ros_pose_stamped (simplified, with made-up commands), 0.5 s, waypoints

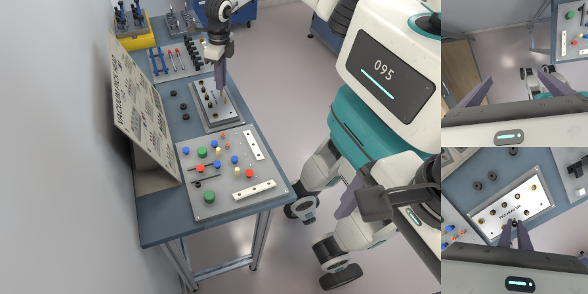R 365 -401 67, 0 0 -100, -65 -76 0, 15. L 339 275 249, 0 0 -100, 0 -100 0, 128. Base. Camera 568 323 653, -16 -60 -78, -95 30 -4
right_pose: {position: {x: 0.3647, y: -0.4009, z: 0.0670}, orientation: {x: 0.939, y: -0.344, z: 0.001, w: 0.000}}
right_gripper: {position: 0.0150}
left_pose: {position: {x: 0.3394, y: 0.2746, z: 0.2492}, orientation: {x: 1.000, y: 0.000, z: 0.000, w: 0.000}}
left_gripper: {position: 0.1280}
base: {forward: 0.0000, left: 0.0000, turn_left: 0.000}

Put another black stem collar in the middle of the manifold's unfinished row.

right_pose: {position: {x: 0.3648, y: -0.4007, z: 0.0601}, orientation: {x: 0.939, y: -0.344, z: 0.001, w: 0.000}}
right_gripper: {position: 0.0088}
left_pose: {position: {x: 0.3394, y: 0.2745, z: 0.2492}, orientation: {x: 1.000, y: 0.000, z: 0.000, w: 0.000}}
base: {forward: -0.0002, left: 0.0000, turn_left: 0.000}
